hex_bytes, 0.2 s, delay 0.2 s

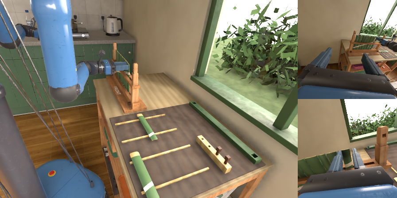R -110 353 939, 92 2 39, 38 6 -92, 32. L -646 295 1278, 98 14 10, 11 0 -99, 94. Base. Camera 589, 4 52 86, 100 -7 0

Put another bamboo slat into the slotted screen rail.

7BC9667906BE6DD85CA98800800800800800800000800800800
